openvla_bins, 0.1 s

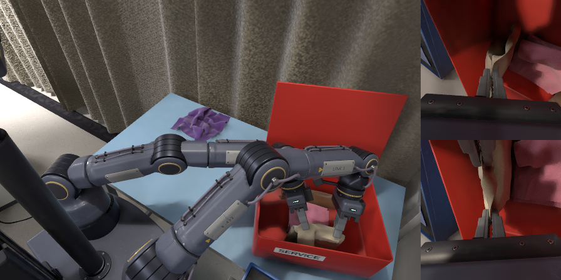R 367 269 778, -13 95 28, 22 -25 94, 4. L 279 249 789, 34 93 17, 23 -26 94, 3. Base. Camera 868, 0 -70 -72

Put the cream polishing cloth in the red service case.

128 128 129 128 128 128 4 128 127 129 128 128 128 2 128 128 128
